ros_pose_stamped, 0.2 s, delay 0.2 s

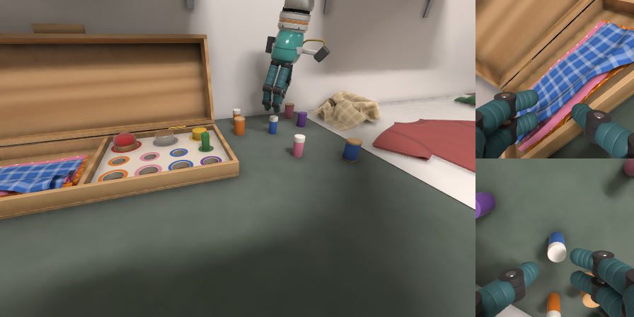R 598 -321 78, 10 8 -99, -62 78 -1, 28, tips 0 -23 145, 12 22 147, -12 22 147. L 485 243 84, 88 -10 -47, -41 -66 -63, 29, tips 0 24 145, 12 -23 147, -12 -23 147. Base. Head -24 30. Camera 183 -37 209, 79 -35 -50, -41 -91 0
right_pose: {position: {x: 0.5976, y: -0.3210, z: 0.0782}, orientation: {x: -0.331, y: 0.942, z: 0.019, w: 0.062}}
right_gripper: {position: 0.0279}
right_thumb: {thumb_x: 0.0000, thumb_y: -0.0233, thumb_z: 0.1453}
right_index: {index_x: 0.0115, index_y: 0.0219, index_z: 0.1467}
right_middle: {middle_x: -0.0115, middle_y: 0.0215, middle_z: 0.1469}
left_pose: {position: {x: 0.4852, y: 0.2432, z: 0.0838}, orientation: {x: -0.771, y: 0.373, z: -0.486, w: 0.173}}
left_gripper: {position: 0.0292}
left_thumb: {thumb_x: 0.0000, thumb_y: 0.0237, thumb_z: 0.1454}
left_index: {index_x: 0.0115, index_y: -0.0226, index_z: 0.1466}
left_middle: {middle_x: -0.0115, middle_y: -0.0226, middle_z: 0.1467}
base: {forward: 0.0000, left: 0.0000, turn_left: 0.000}
head: {pan: -0.418, tilt: 0.524}

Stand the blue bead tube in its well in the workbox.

right_pose: {position: {x: 0.5975, y: -0.3217, z: 0.0606}, orientation: {x: -0.331, y: 0.942, z: 0.019, w: 0.062}}
right_gripper: {position: 0.0278}
right_thumb: {thumb_x: 0.0000, thumb_y: -0.0234, thumb_z: 0.1453}
right_index: {index_x: 0.0115, index_y: 0.0220, index_z: 0.1466}
right_middle: {middle_x: -0.0115, middle_y: 0.0216, middle_z: 0.1468}
left_gripper: {position: 0.0298}
left_thumb: {thumb_x: 0.0000, thumb_y: 0.0238, thumb_z: 0.1454}
left_index: {index_x: 0.0115, index_y: -0.0235, index_z: 0.1468}
left_middle: {middle_x: -0.0115, middle_y: -0.0229, middle_z: 0.1462}
base: {forward: 0.0002, left: -0.0001, turn_left: 0.000}
